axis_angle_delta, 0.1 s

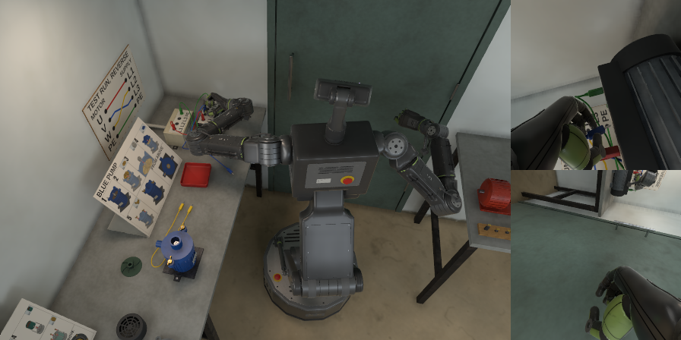R 361 -423 966, 82 -31 -48, 35 94 0, 8, tips 17 31 106, 18 64 108, 7 43 74, -10 41 66, -22 39 59. L 461 504 982, -19 91 -37, -95 -27 -17, 1, tips 18 -35 106, 18 -58 107, 7 -45 63, -10 -43 55, -22 -42 50. Base. Camera -849 276 2220, 61 0 -80, -4 -100 -3

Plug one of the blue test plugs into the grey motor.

right position: 0.0 0.0 0.0; gripper: 0.8; thumb: 0.0 0.0 0.0; index: 0.0 0.0 0.0; middle: 0.0 0.0 0.0; ring: 0.0 0.0 -0.1; little: 0.0 0.0 0.0
left position: 0.1 0.0 0.3; rotation: 0.77 -0.64 0.10 0.1; gripper: 0.0; thumb: 0.1 -0.9 -0.5; index: 0.2 0.8 -0.5; middle: 0.0 0.0 0.0; ring: 0.0 0.0 0.0; little: 0.0 0.0 0.0
base: 0.0 0.0 0.0
